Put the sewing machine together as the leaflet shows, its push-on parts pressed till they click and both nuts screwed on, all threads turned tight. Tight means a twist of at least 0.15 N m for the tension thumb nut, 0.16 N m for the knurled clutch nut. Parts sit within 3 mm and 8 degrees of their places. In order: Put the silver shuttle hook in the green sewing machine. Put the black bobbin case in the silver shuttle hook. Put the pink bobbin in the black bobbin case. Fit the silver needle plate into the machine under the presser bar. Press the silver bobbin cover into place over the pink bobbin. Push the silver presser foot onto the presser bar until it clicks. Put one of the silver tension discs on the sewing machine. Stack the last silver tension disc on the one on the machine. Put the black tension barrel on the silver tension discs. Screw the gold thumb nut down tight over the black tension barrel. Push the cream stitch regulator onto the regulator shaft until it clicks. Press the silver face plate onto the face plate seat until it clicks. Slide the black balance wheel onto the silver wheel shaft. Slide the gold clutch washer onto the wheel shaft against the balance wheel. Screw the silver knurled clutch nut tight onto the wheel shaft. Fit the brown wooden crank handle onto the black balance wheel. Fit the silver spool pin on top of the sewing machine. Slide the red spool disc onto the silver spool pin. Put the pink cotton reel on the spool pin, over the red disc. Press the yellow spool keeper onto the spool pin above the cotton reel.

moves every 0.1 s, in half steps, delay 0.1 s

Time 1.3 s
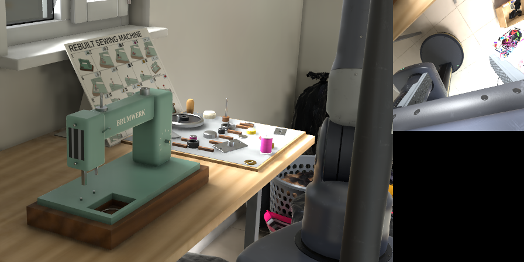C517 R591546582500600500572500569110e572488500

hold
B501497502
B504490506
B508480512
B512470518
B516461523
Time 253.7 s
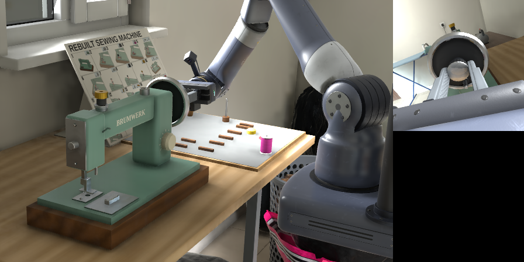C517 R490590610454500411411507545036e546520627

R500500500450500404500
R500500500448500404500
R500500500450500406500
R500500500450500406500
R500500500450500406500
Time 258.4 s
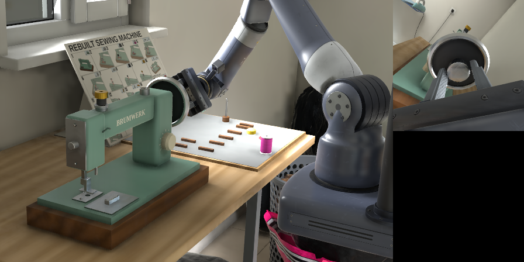C517 R489590610455500411455414523044e546520627

R502500500550500594500
R502498498552500594500
R502500498552500596500
R502500500550500596500
R500500500550500596500
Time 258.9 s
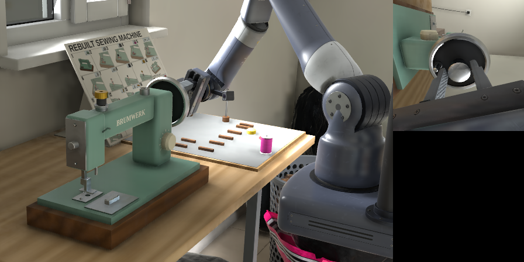C517 R490590610454500411540411480044e546520627

R502498500550500594500
R502498500552500594500
R502498500552500594500
R502500498552500596500
R502500498550498594500
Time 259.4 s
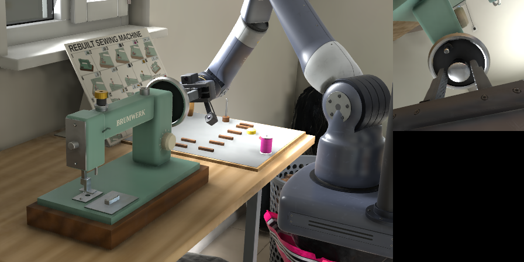C517 R490590610454500411587481455044e546519627

R502498500550498594500
R502498500550500596500
R502500500552500596500
R502500500552500594500
R500498500550500594500
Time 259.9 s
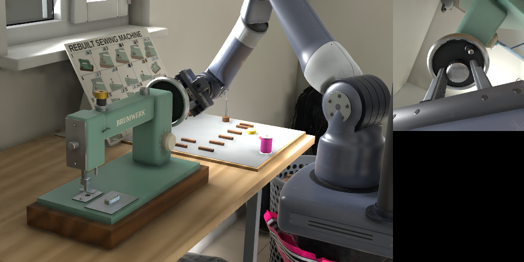C517 R490590610454500411553580473044e546520627

R500498498550500594500
R502500498552498594500
R502500500552498594500
R502498500550500596500
R502498498550500596500
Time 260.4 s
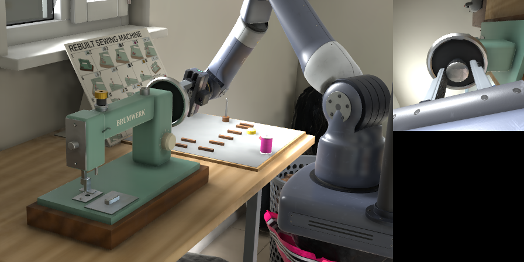C517 R490590610455500411467593517044e546520627

R502498498550500594500
R502500500552500594500
R502500500552500594500
R502498500550500594500
R502498500550500596500
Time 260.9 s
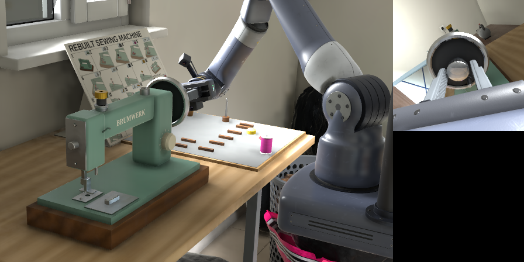C517 R490590610454500411412517545044e546520627

R502500500542500577500
R500500498521500538500
R500498498507500511500
hold
R502498500500500500460
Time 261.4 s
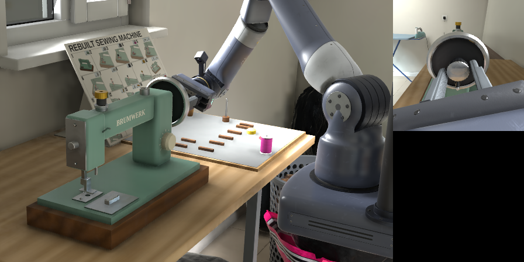C517 R489590610454500411416467543044e546520627

R502500500500500498460
R502500500500500500460
hold
R502500500490500481500
R502500500469500444500
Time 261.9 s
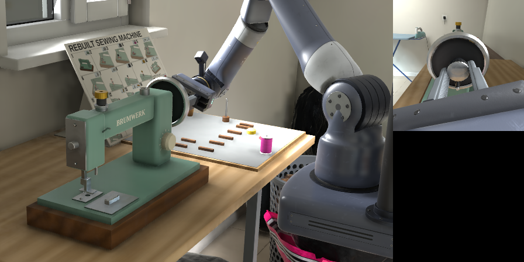C517 R489590610454500411415469543036e546520627

R502498500455500417500
R502498500450500406500
R502498500448500404500
R500498500448502406500
R500500500450502406500
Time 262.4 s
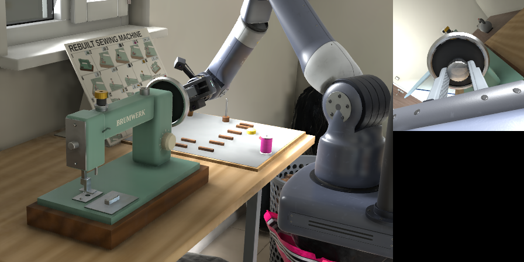C517 R490590610455500411426555537036e546520627

R500500500450500404500
R500500500450500406500
R500500500450502406500
R500500500450502404500
R500502500448500404500
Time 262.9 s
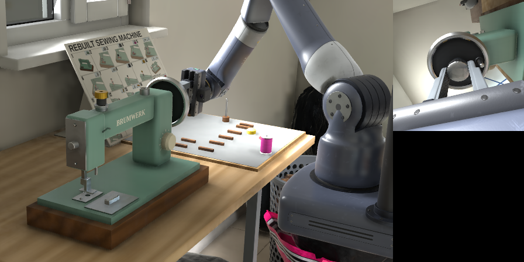C517 R490590610454500411503600498036e546519627

R500502500448500406500
R500502500450500406500
R500502500450500404500
R500502500450500404500
R502502500450502404500
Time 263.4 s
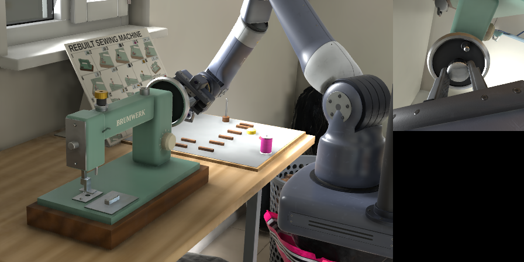C517 R490590610455500411577550461035e546520627

R502502500450502404500
R502502500450500404500
R502502500450500406500
R502502500448502404500
R502502500448502404500
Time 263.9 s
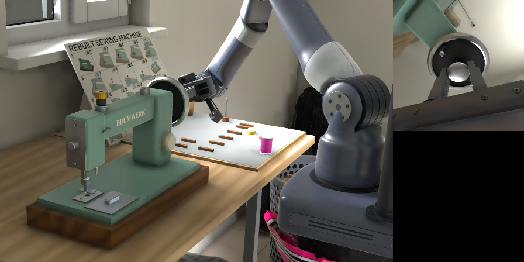C517 R490590610455500411578452461035e546520627

R500502500450500406500
R500502500450500404500
R500502500450500404500
R500502500450500404500
R502502500450500404500
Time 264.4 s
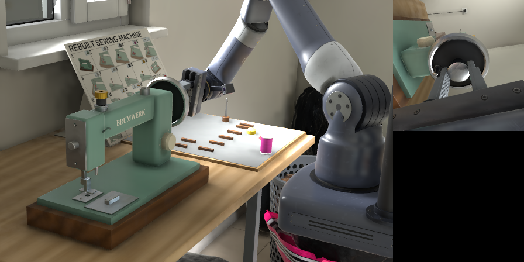C517 R490590610455500411514401493035e546520627

R502502500448500404500
R502502500460502423500
R502502500479500460500
R502502500493500489500
hold
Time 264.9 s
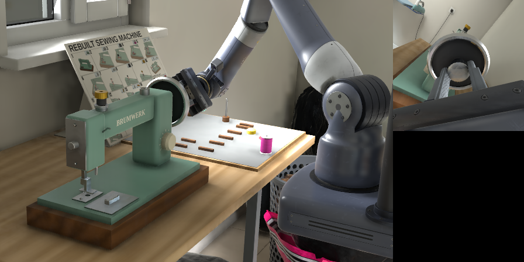C517 R490590610455500411446421528035e546519627

hold
R502500500500500500500
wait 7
R502498500500500500510
R502498500500500500509
hold
hold
hold
hold
R502500500505500508500
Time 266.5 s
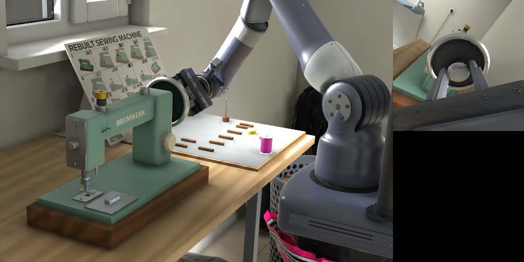C517 R490590610455500411445421528044e546519627

R500502498521500538500
R500502498538500573500
R502500500545500587500
R502500500547500591500
R502500500547500591500
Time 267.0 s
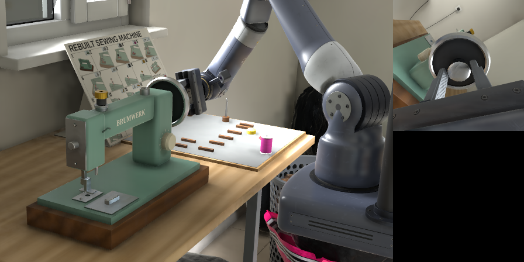C517 R489590610454500411486401507044e546520627

R502498498547500589500
R502498498547500589500
R502498500549500590500
R502500500547500591500
R502500500547500591500
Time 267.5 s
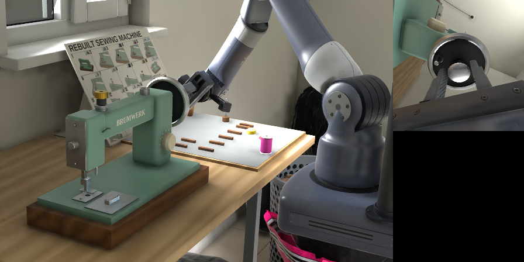C517 R489590609454500411558424470044e546519627

R500500498547500589500
R502498498549500590500
R502498500547498591500
R502498500547498589500
R500500500547500591500
